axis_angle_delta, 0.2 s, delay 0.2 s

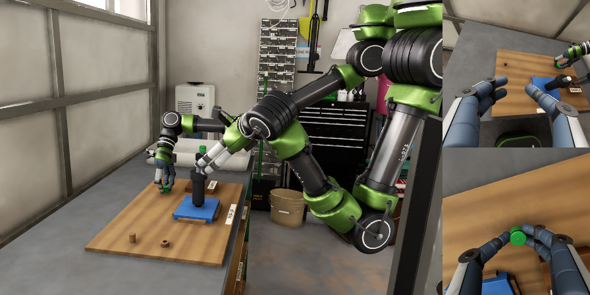R 749 -118 835, 0 0 -100, -17 -98 0, 17, tips 0 -16 144, 12 17 146, -12 18 146. L 531 231 1054, 70 -21 -68, -11 -98 19, 28, tips 0 23 145, 12 -22 146, -12 -22 147. Base. Camera 381 1000 1295, 14 -96 -25, -99 -15 3

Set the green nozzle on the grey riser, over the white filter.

right position: 0.0 0.0 2.8; gripper: 0.2; thumb: 0.0 0.7 -0.3; index: 0.0 -0.7 -0.3; middle: 0.0 -0.7 -0.2
left position: 0.0 0.0 0.0; gripper: 2.9; thumb: 0.0 0.0 0.0; index: 0.0 0.0 0.0; middle: 0.0 0.0 0.0
base: 0.0 0.0 0.0
